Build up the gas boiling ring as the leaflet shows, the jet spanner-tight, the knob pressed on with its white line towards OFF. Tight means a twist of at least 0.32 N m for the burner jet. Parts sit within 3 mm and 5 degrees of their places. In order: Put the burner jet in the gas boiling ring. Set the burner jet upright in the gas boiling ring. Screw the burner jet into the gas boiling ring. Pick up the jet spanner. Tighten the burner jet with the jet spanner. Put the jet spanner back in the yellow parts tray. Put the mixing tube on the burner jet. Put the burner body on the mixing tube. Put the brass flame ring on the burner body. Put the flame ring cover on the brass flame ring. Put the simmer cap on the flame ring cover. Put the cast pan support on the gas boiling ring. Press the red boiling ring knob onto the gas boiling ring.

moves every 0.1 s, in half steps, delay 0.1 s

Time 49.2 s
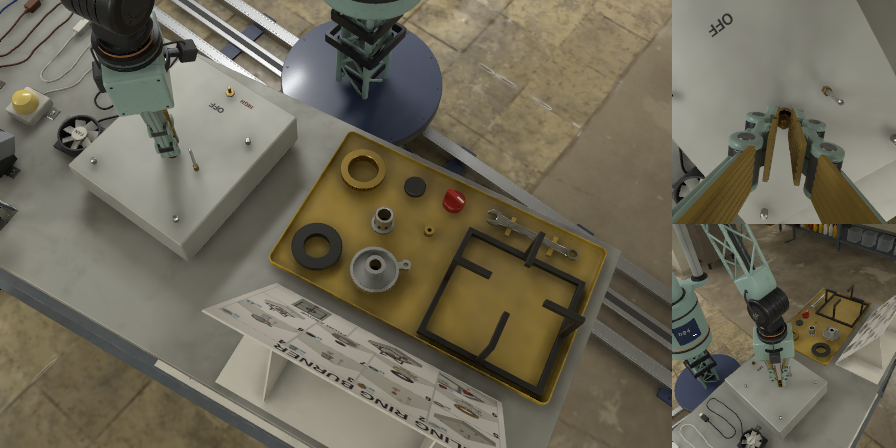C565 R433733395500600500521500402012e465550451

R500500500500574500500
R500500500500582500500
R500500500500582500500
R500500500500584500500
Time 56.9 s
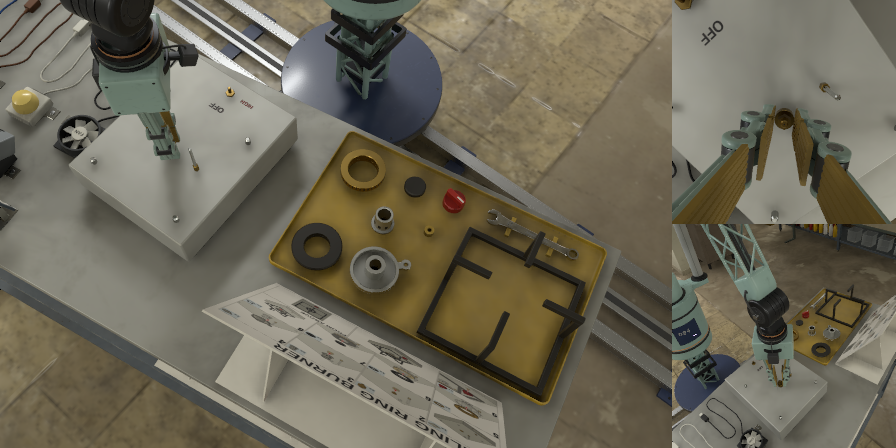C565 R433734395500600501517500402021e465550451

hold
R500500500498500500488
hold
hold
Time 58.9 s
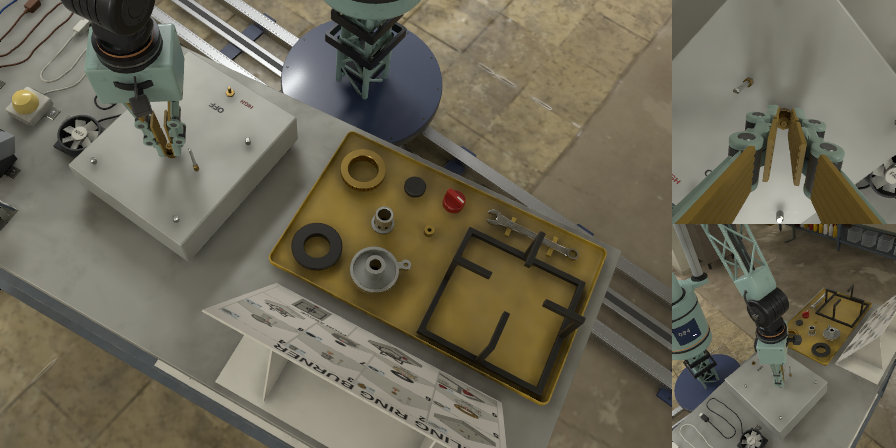C565 R433734395500600500400500501012e465550451

R500500500500580500500
R500502500500580500500
R500502500500582500500
R500502500500582500500
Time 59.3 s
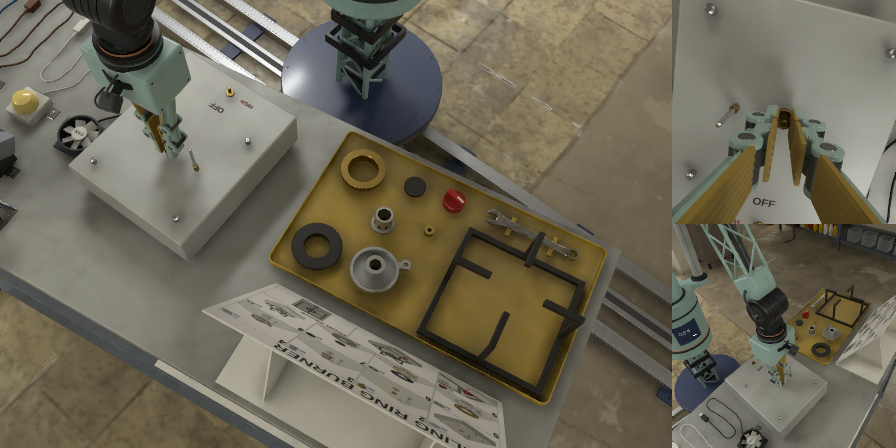C565 R433734395500600500419500558012e465550451

R500502500500582500500
R500502500500582500500
R498502500500582500500
R500502500500580500500
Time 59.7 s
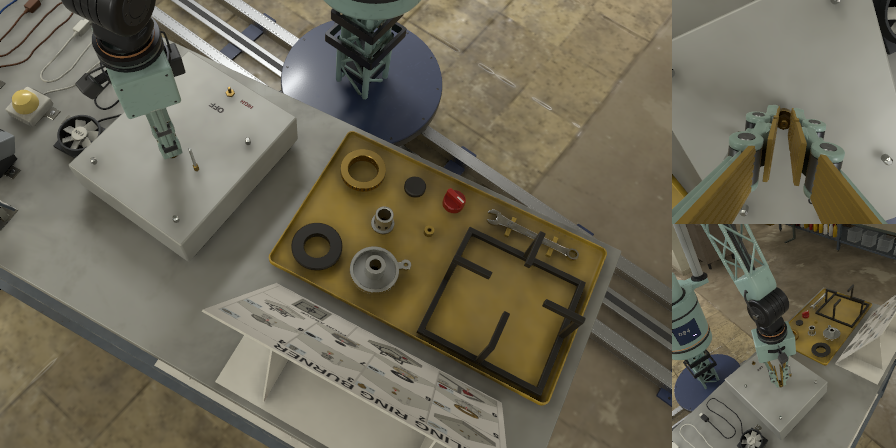C565 R433734395500600500467500594012e465550451

R500502500500580500500
R500502500500582500500
R500502500500582500500
R500502500500582500500
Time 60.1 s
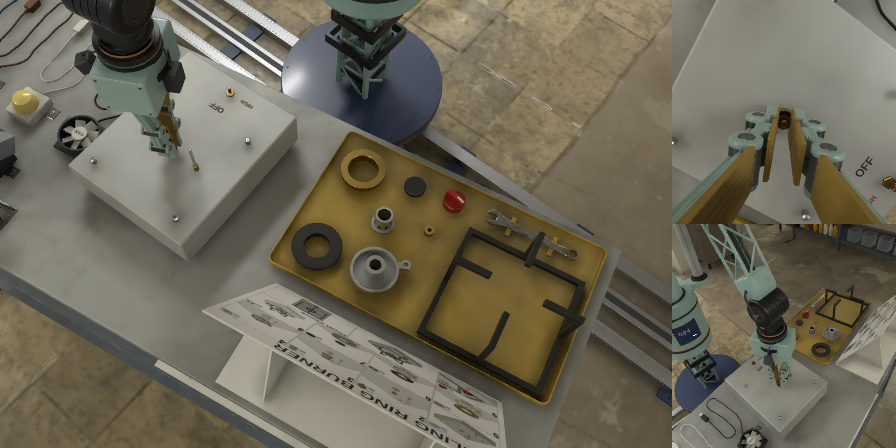C565 R433734395500600500526500596012e465550451

R500502500500580500500
R500502500500580500500
R500502500500582500500
R500502500500582500500
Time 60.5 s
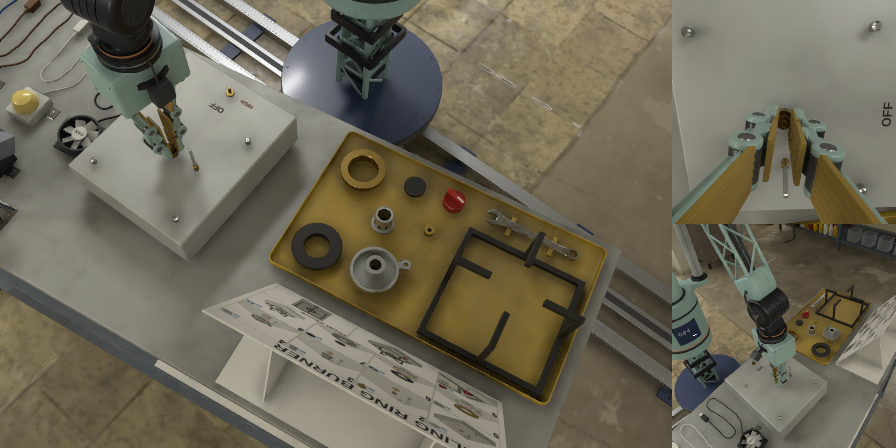C565 R433734395500600500576500565012e465550451

R500502500500582500500
R500502500500560500500
R500502500500528500500
hold
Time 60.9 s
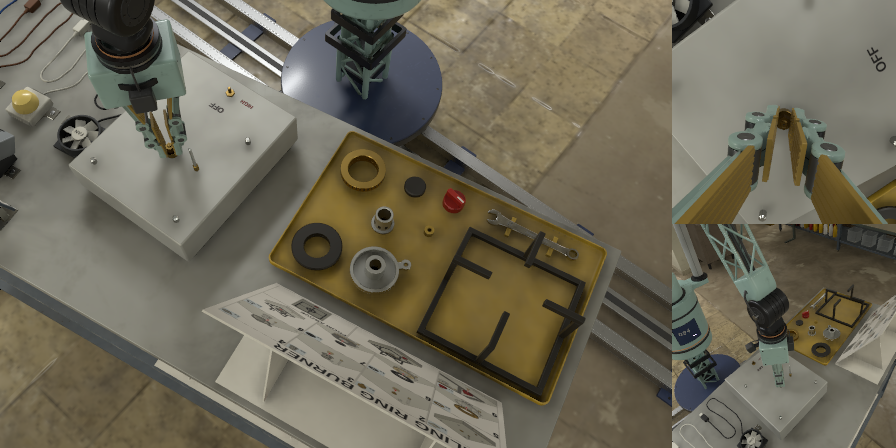C565 R433734395500600500598500521013e465550451

hold
R500500500500500500511
hold
hold
hold
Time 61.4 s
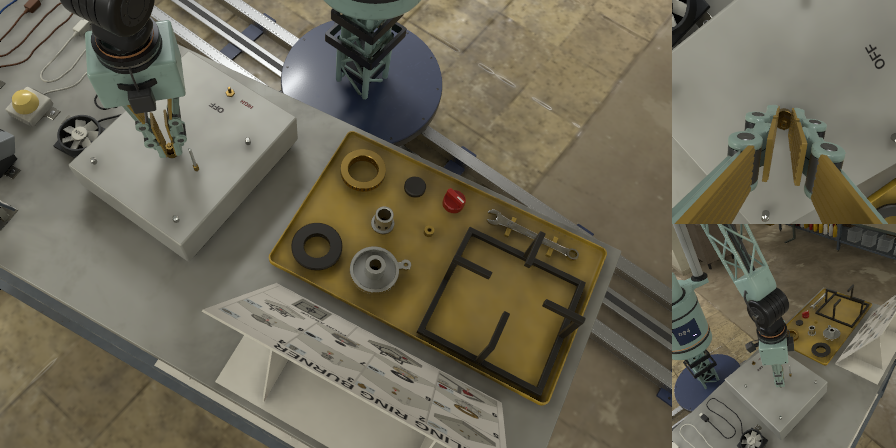C565 R433734395500600500598500520017e465550451

hold
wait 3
R500488500
R500470500
R502444500
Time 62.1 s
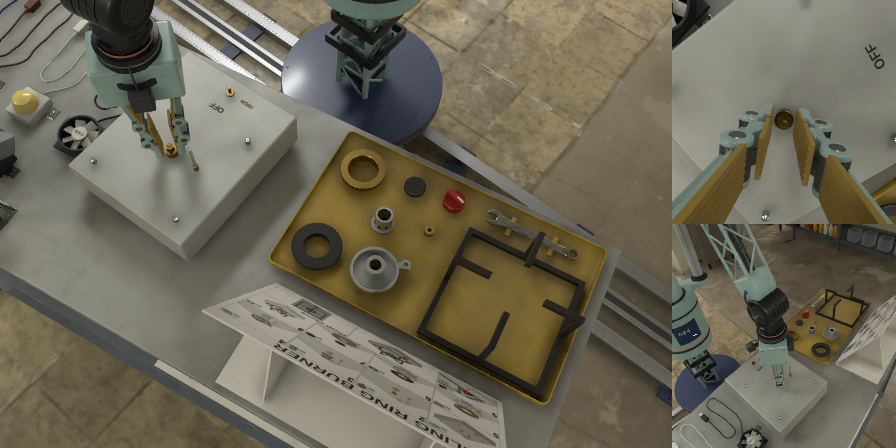C565 R433733395500600500598500520024e465550451

R511430498
R532430495500496500500
R555444492500490502500
R574474488499474504500
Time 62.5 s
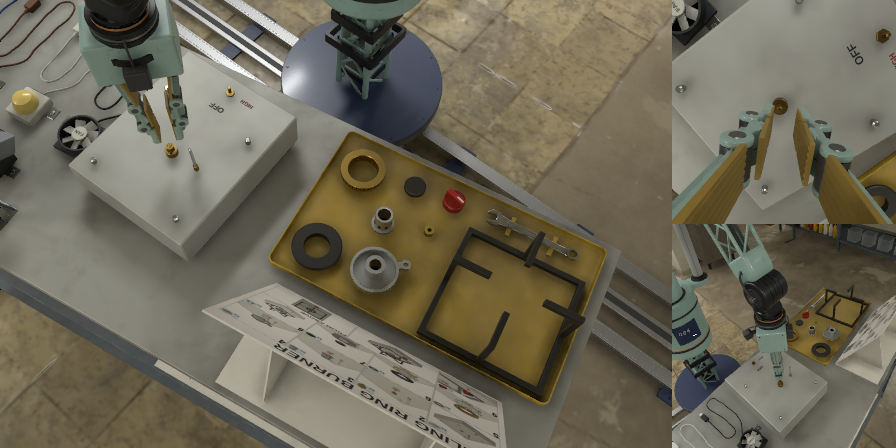C565 R435720395500600499598500521024e471542458

R585498487499458506500
R577514487498448508500
R568514491498446508500
R557512493496446507500
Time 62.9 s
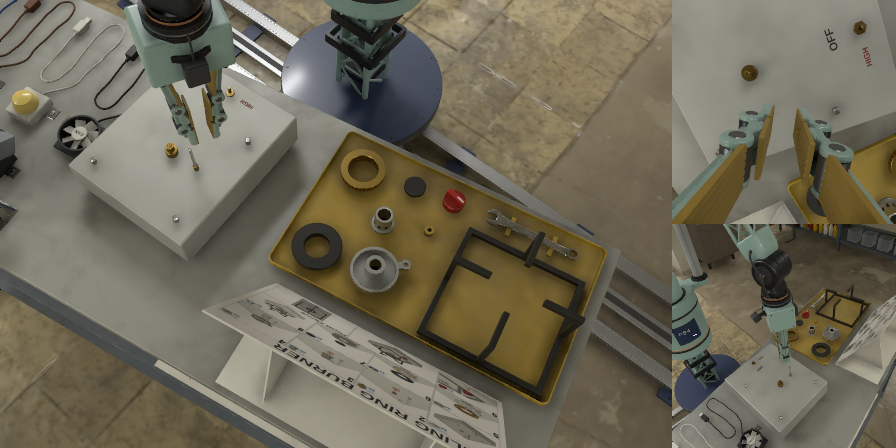C565 R452718392495600497589506546024e483537458

R553512492494446507500
R551510493494446507500
R551510491494446507500
R551512491494446507500
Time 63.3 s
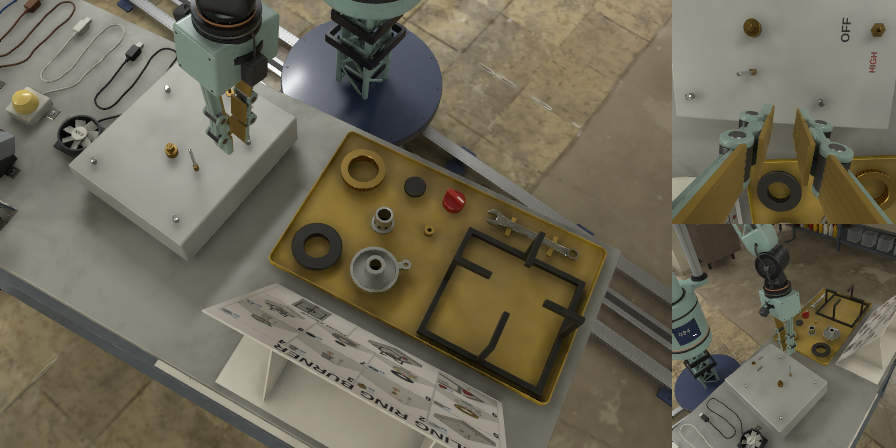C565 R463720391490599492563513577024e491536457

R553514494494446507500
R553512494494446507500
R553512492494446507500
R555514492493446505500
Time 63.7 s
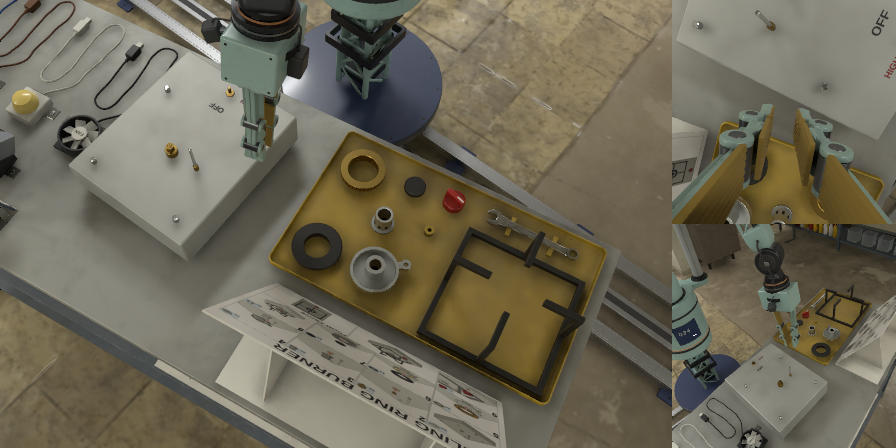C565 R474723389489598484526519595024e498535456

R555514492493444505500
R555514494492446506500
R557514493492446506500
R559518495490448506500
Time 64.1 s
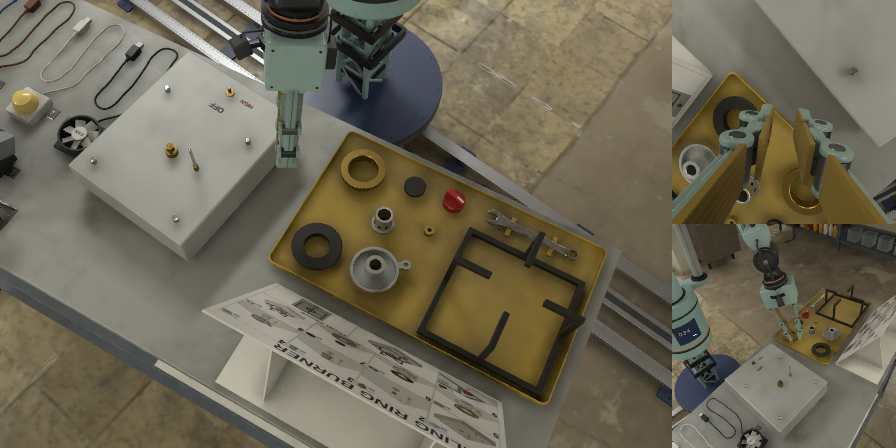C565 R485725387492597475486524596024e502535455

R557520495491450504500
R560520497490450506500
R561520495488448506500
R559518495489446504500
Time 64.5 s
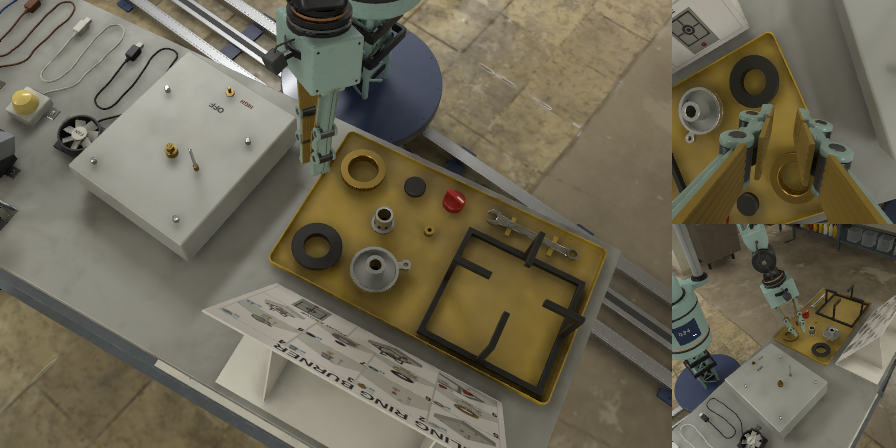C565 R497727385498595468450527582024e506536452

R559516493487446503500
R561516493487446503500
R561516493485446503500
R561516492485446503500
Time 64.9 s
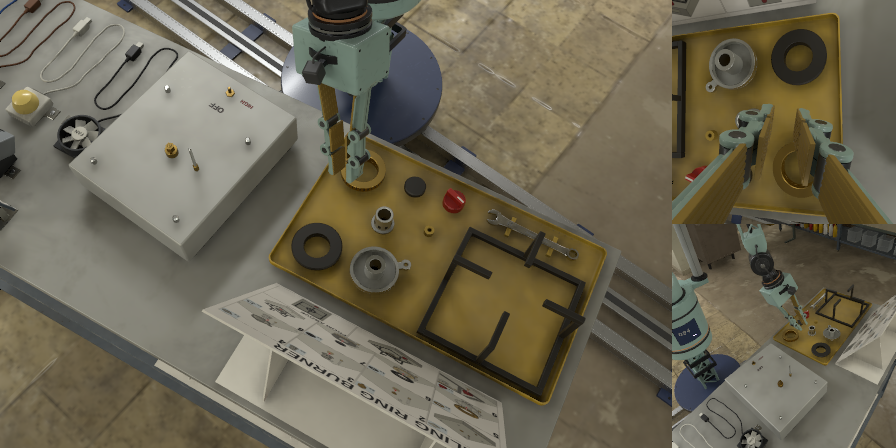C565 R509730384507592461421529554024e508539448

R563514492483446502500
R563514492482446500500
R561516492482448500500
R563516492480448499500
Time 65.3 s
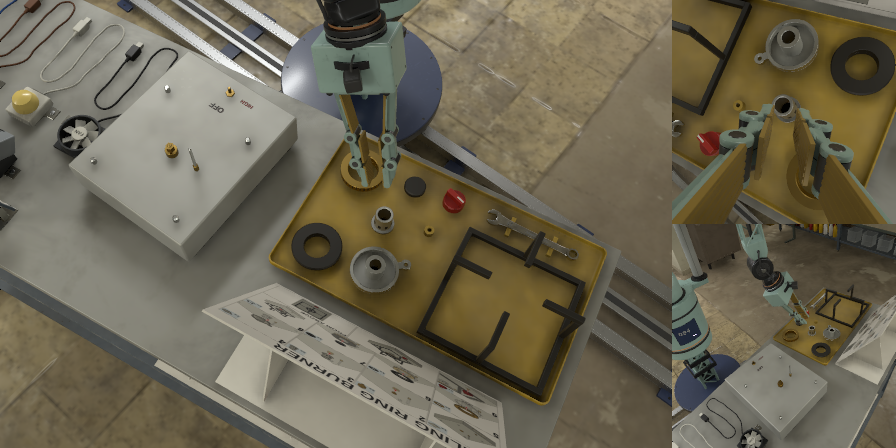C565 R523734382520587456406529516024e509544443

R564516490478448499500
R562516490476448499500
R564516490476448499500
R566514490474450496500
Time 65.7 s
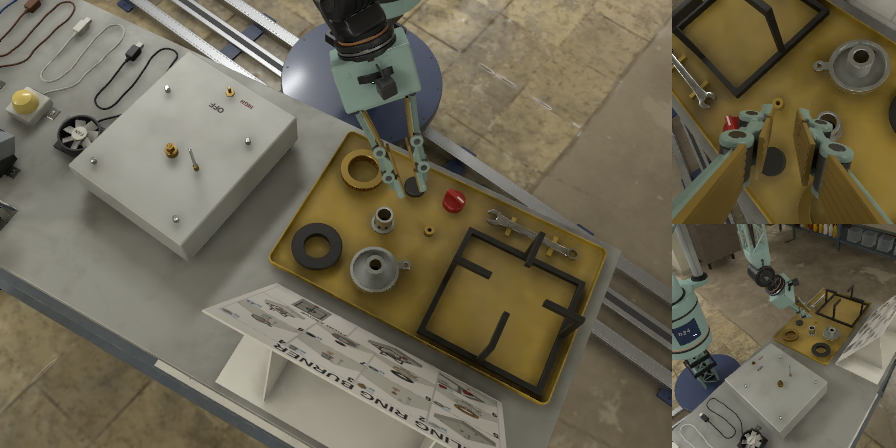C565 R536737380535581453407526475024e509551435

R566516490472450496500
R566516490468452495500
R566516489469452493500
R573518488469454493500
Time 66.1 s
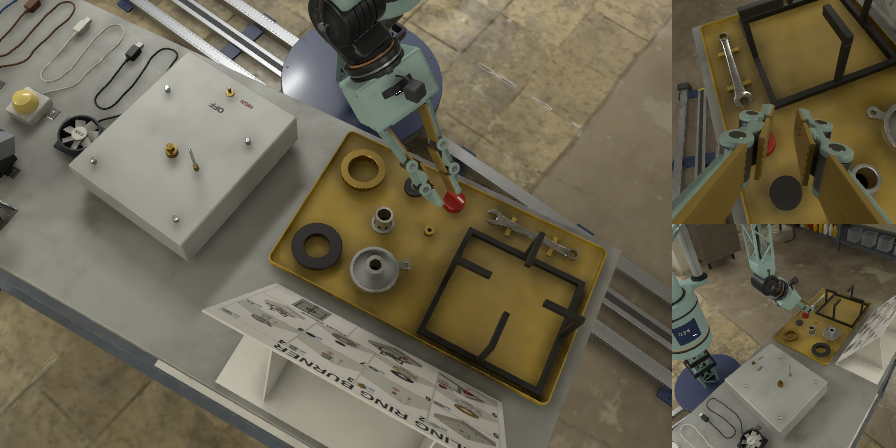C565 R550740378551572454422517440024e508561426

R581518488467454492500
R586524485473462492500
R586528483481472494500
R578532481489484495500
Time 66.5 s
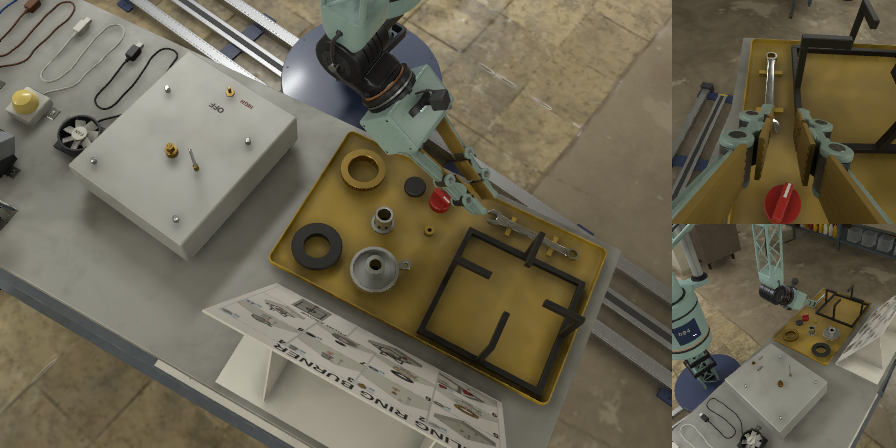C565 R567744375567561459446503416024e511574416

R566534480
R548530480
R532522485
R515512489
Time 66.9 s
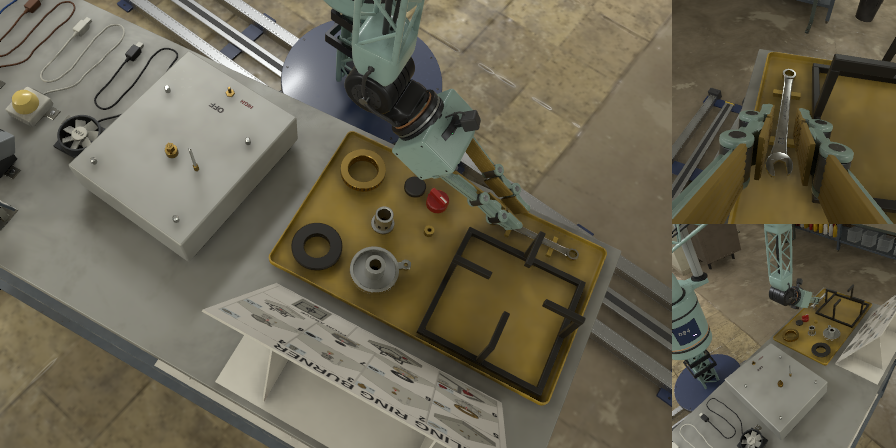C565 R582750371571558461452500412024e521583410

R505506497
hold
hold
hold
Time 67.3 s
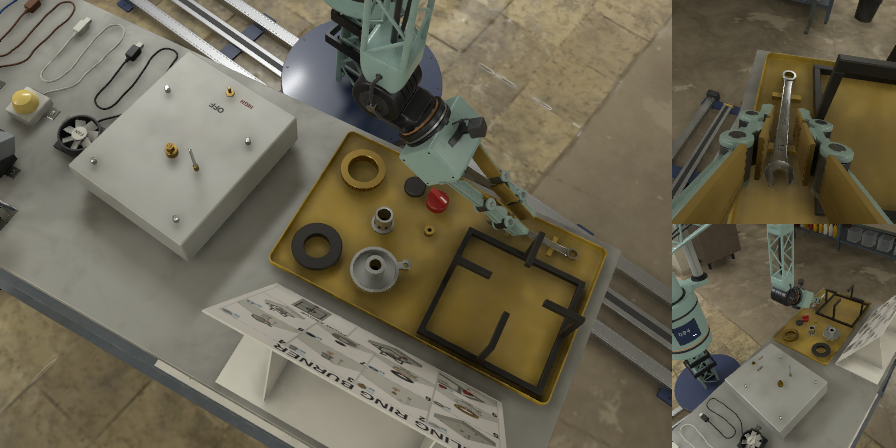C565 R584752370571558461452500412024e523585409

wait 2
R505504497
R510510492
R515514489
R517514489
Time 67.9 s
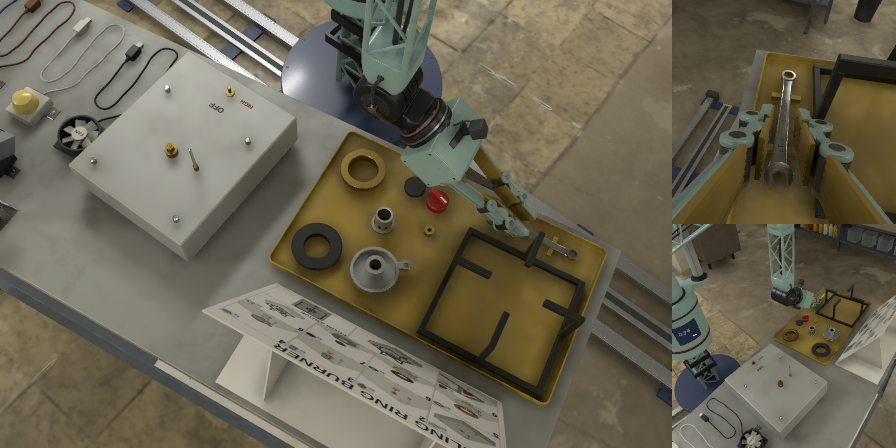C565 R585753369571558461452500412024e524586408

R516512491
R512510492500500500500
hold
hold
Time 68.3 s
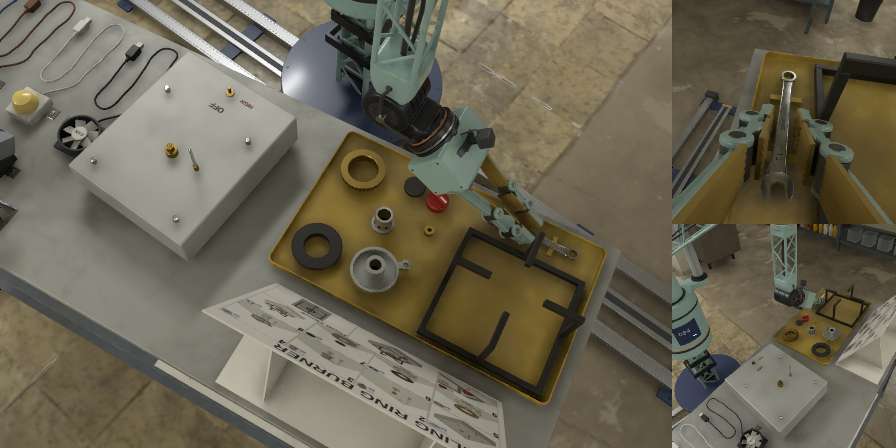C565 R588756367571558461452500412024e527589407

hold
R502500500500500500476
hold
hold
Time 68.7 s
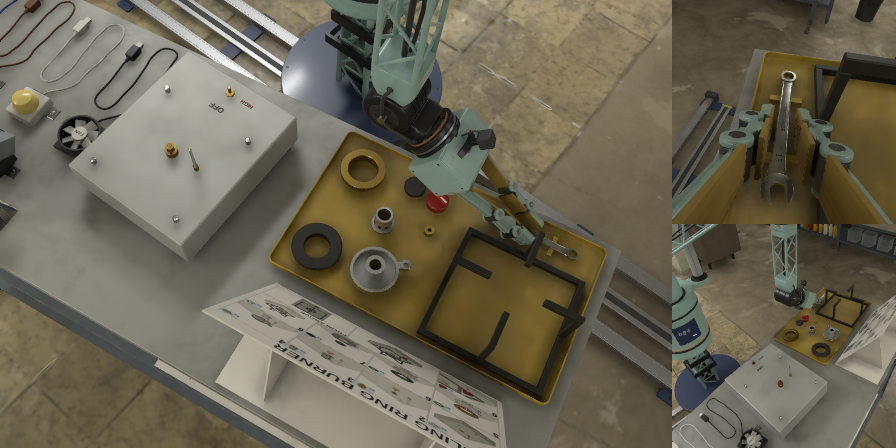C565 R588756367571558461452500412023e527589407

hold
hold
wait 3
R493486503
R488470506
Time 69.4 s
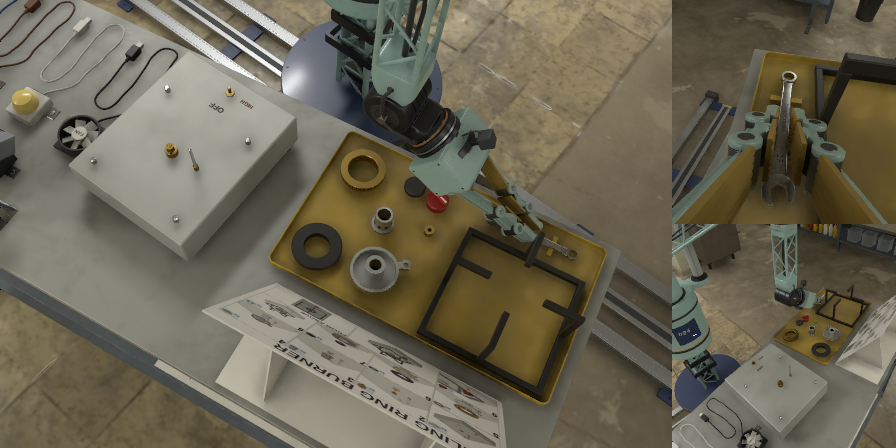C565 R588756367571558461452500412013e528589407

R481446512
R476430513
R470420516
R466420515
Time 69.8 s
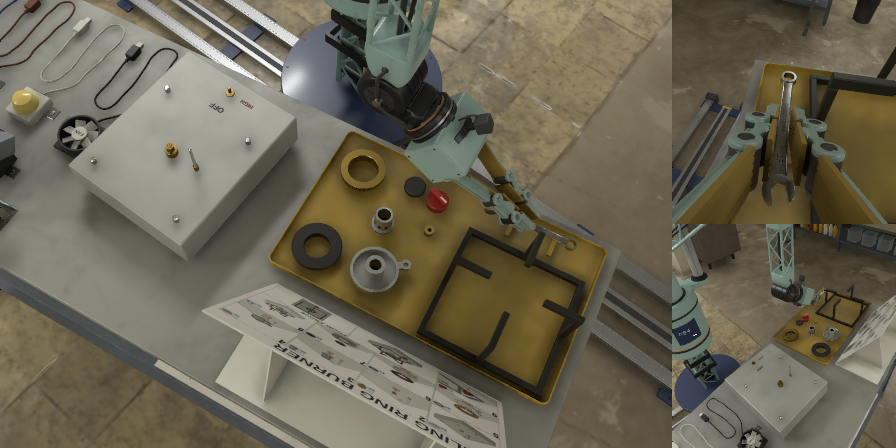C565 R584746369571558460451500413013e524579412

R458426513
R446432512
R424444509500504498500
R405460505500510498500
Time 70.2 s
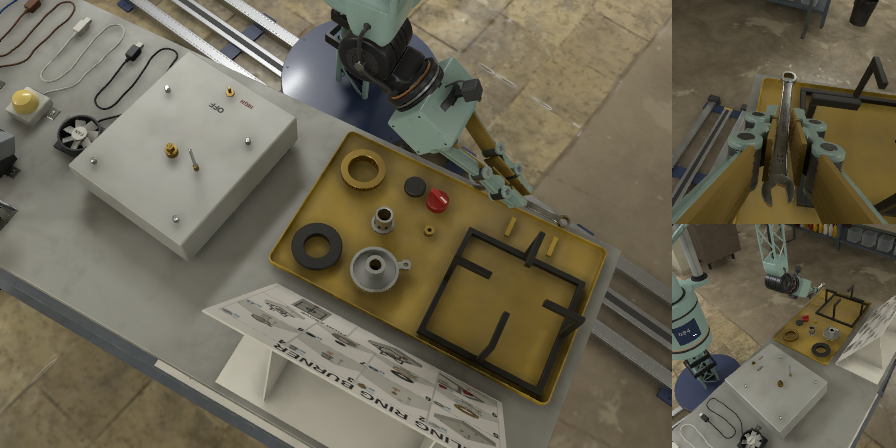C565 R575730372571558460451499413013e517564423

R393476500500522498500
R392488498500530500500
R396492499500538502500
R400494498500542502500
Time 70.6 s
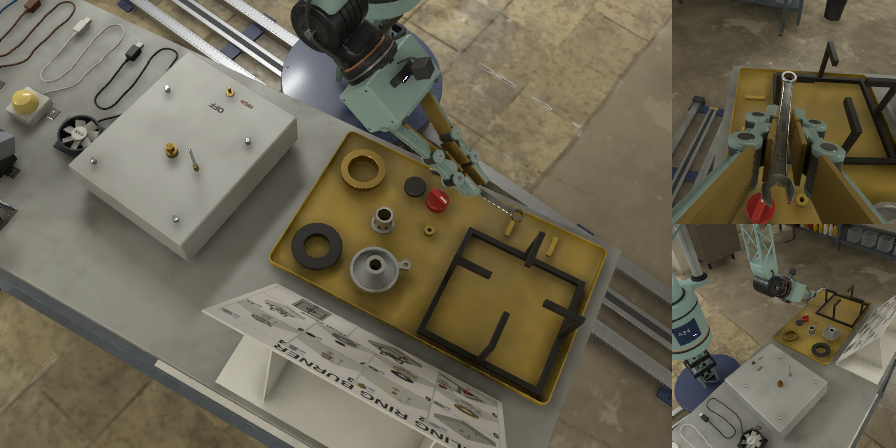C565 R554724373565558451440500420013e502558430

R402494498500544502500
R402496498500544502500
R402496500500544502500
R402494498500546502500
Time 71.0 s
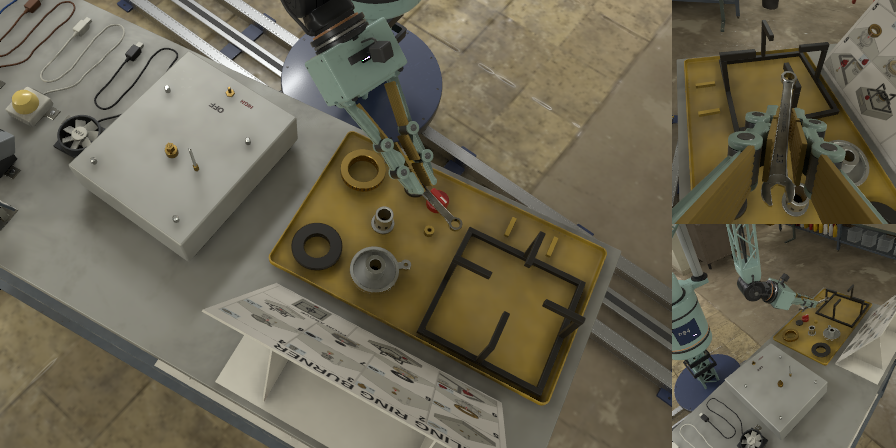C565 R534722373548558434419500441013e494556434

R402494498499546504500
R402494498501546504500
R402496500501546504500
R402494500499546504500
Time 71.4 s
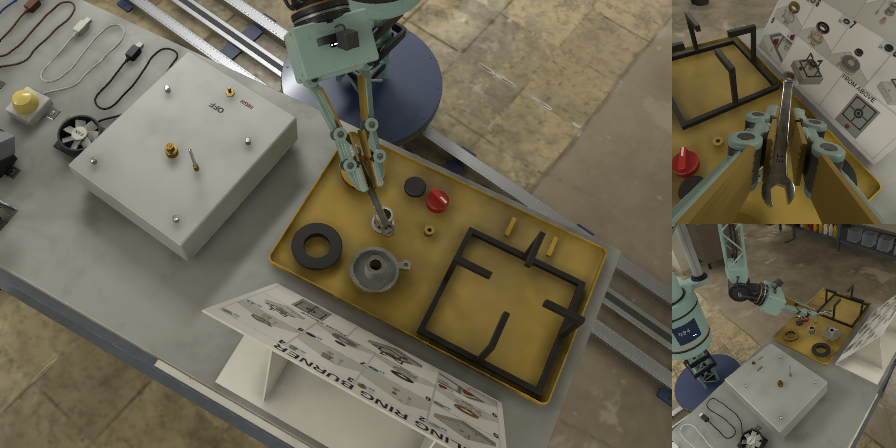C565 R513721373526558423405500468013e490554436

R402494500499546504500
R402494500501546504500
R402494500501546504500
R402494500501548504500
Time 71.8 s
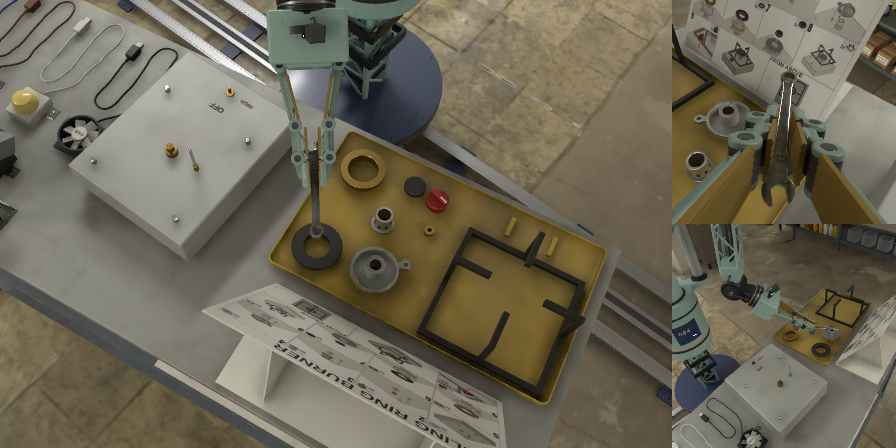C565 R493719373502558418400500498013e490553438

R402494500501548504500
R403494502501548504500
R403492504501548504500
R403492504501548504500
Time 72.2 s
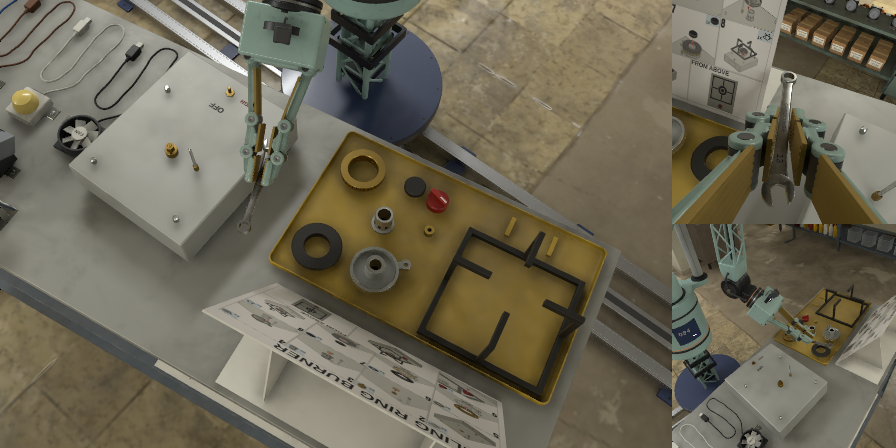C565 R472718374477558422404500528013e491551439

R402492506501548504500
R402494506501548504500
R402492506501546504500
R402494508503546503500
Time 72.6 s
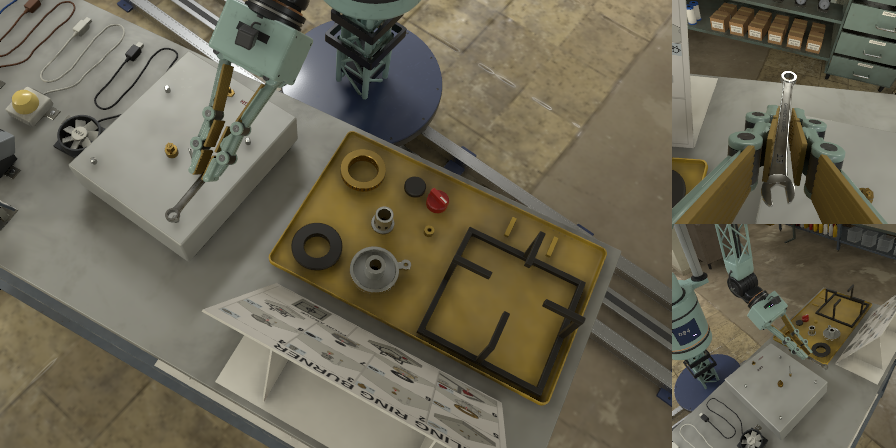C565 R451717375454558433417500556013e492550440

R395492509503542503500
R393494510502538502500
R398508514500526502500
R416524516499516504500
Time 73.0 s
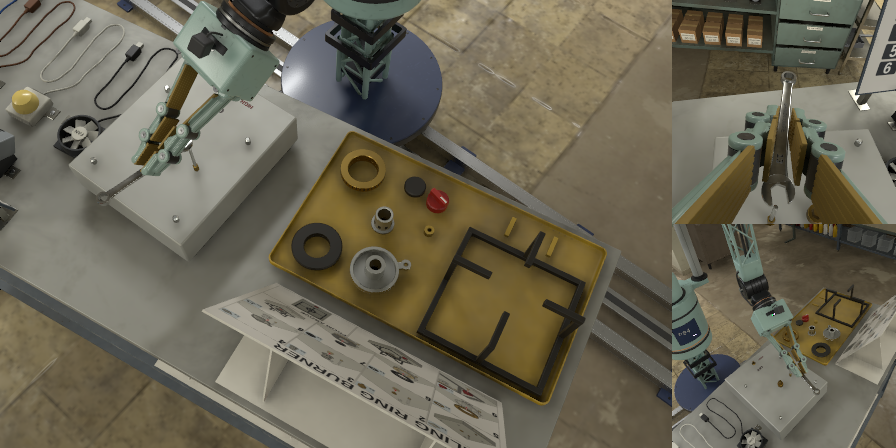C565 R430715377437559449436499577013e489549441

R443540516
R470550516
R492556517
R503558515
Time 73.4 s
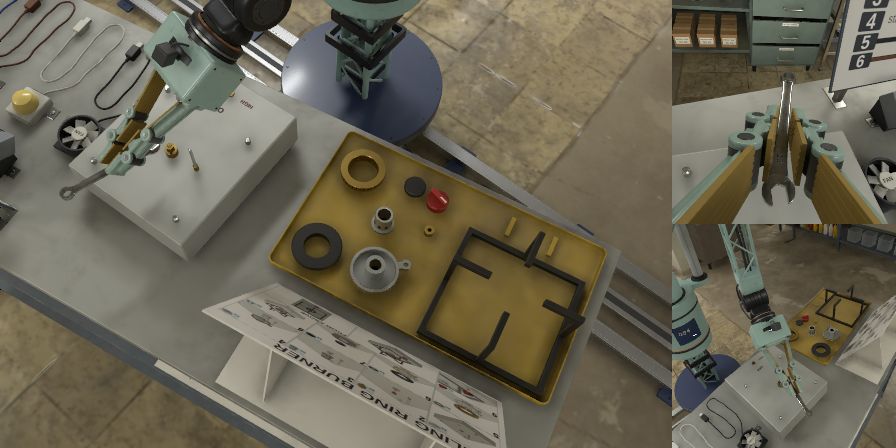C565 R417722380434558453441498581013e480557437

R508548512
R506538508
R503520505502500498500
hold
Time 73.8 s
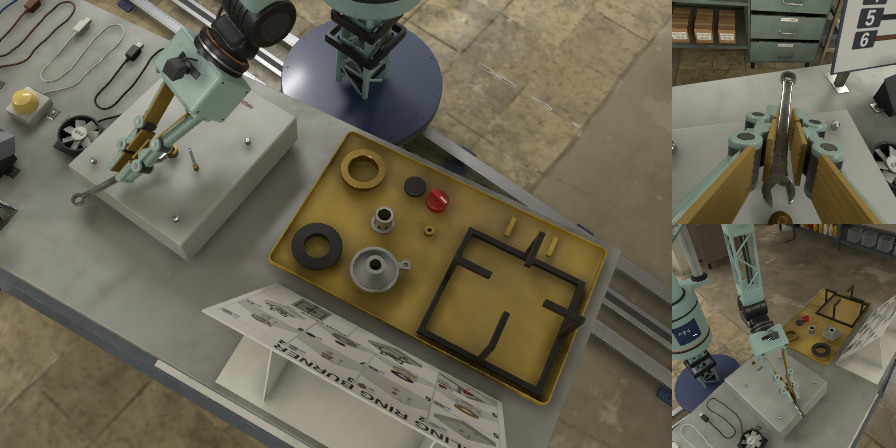C565 R418733383433557453442498581013e477566429

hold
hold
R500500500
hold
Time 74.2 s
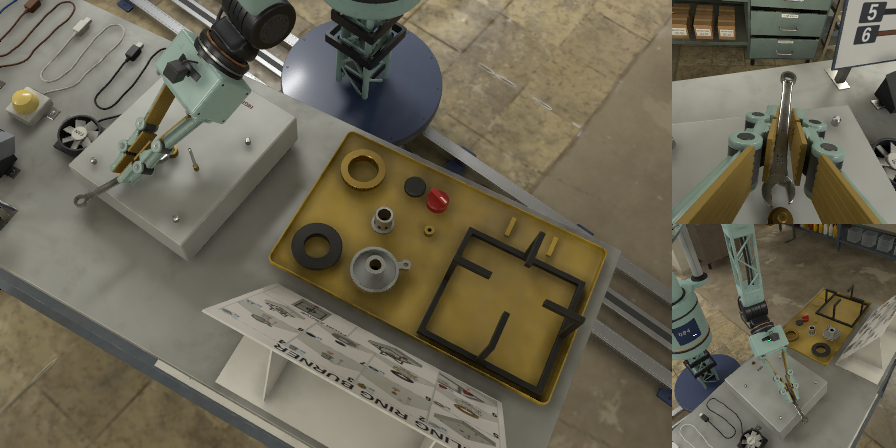C565 R418734383433558454442498581013e477566429

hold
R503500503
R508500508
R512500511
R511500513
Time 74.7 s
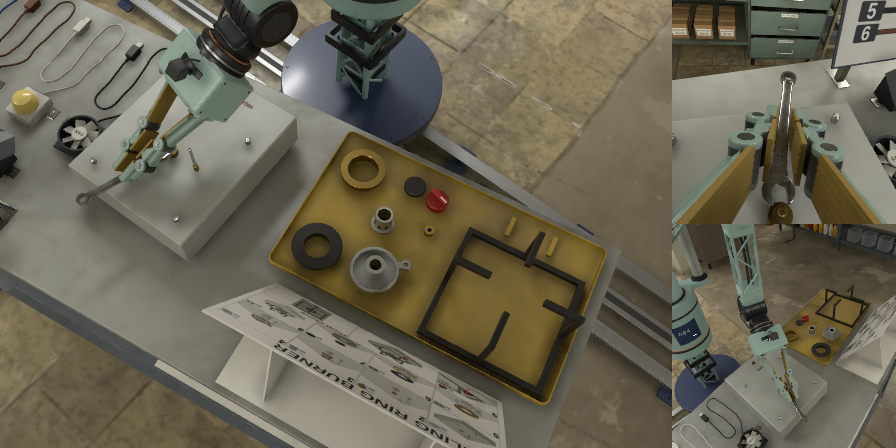C565 R419734384433558454442498581013e478566429

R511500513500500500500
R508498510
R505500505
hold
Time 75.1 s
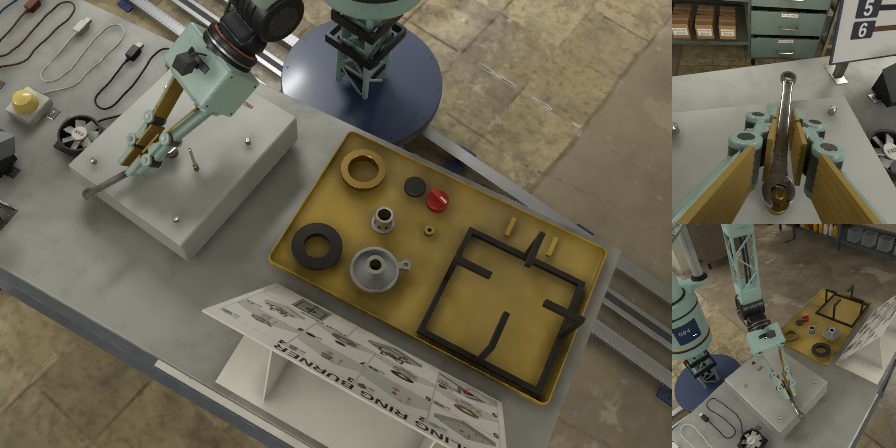C565 R421733386433558453441498581013e478566429

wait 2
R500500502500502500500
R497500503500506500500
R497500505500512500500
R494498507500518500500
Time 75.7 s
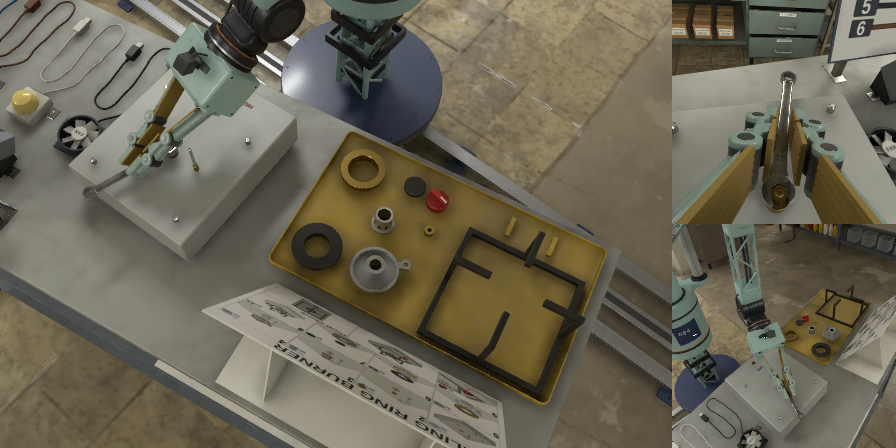C565 R421734387433558454443498582013e479566429

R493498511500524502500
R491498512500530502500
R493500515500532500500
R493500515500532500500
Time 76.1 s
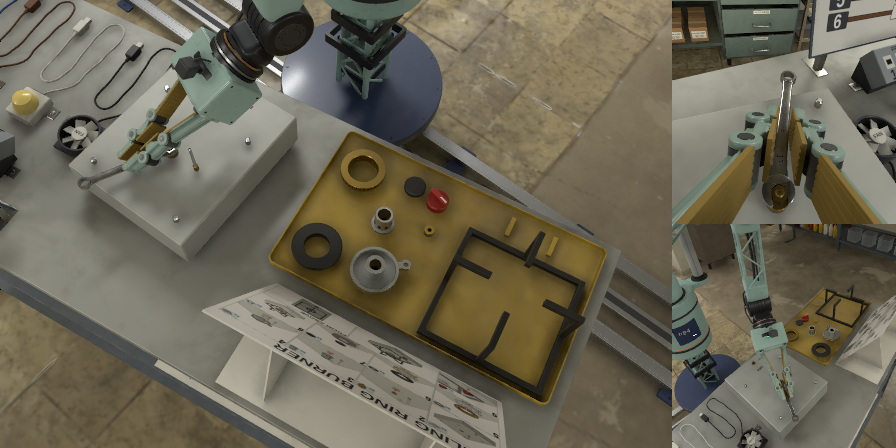C565 R420733388426558465456498590013e485567427

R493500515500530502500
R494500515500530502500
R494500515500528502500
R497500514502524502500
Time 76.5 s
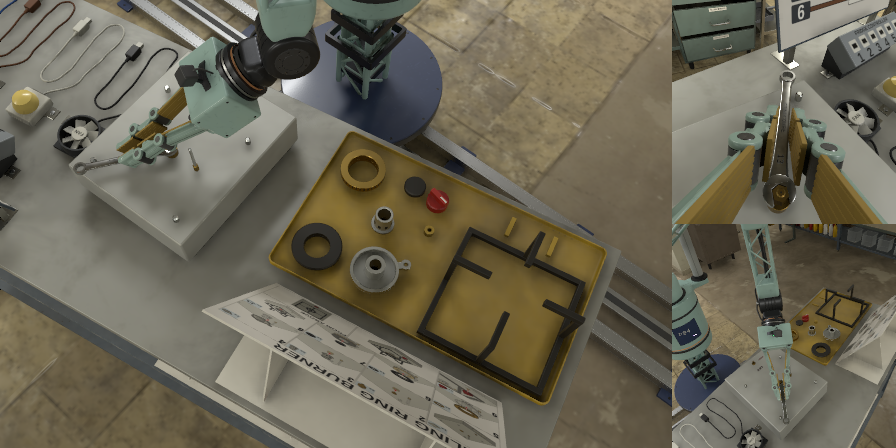C565 R419733391421558482476499597013e490567424

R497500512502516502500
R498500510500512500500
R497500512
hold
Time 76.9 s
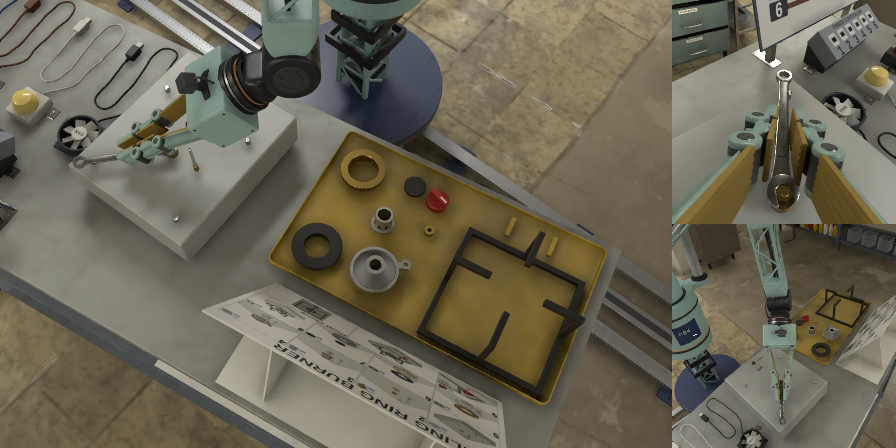C565 R419733392419558491488499599013e492569423

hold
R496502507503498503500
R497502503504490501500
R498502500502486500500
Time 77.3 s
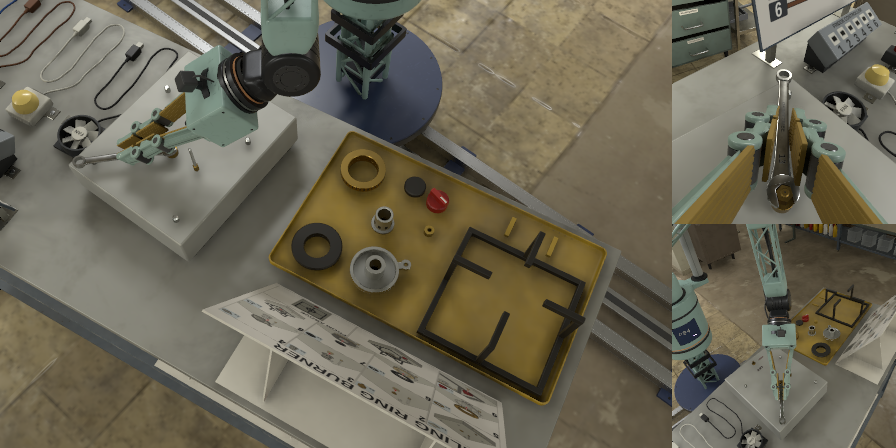C565 R419733392419558489486499599013e492568423

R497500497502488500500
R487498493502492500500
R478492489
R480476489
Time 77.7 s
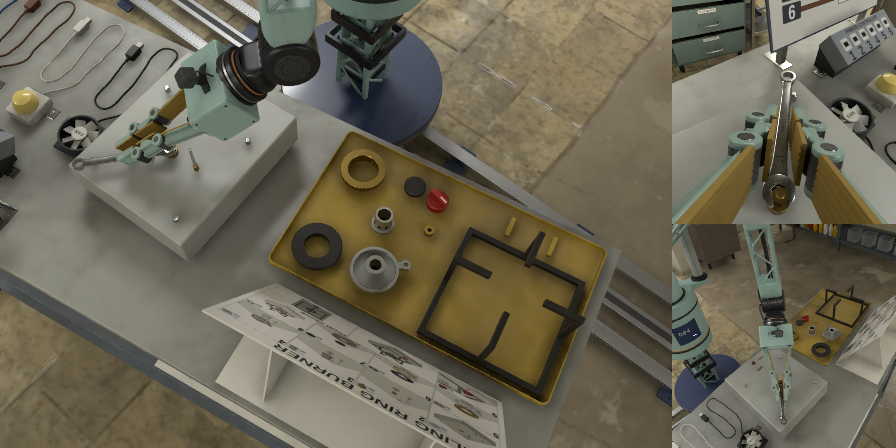C565 R418733391420558483479498598013e490568424

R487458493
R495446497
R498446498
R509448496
